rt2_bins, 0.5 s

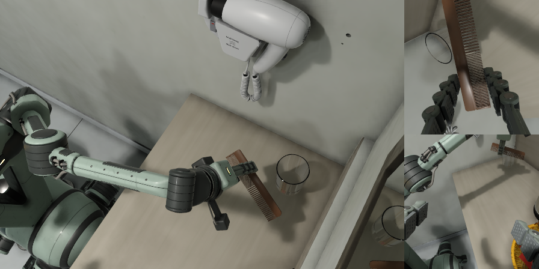R 462 -117 288, 15 87 -47, 86 -35 -37, 116. L 706 298 169, 16 58 -80, -54 -63 -56, 39. Camera 863 12 1050, -29 33 -90, 85 51 -8

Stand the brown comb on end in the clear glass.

0 128 128 128 128 128 128 0 140 147 156 168 159 79 192
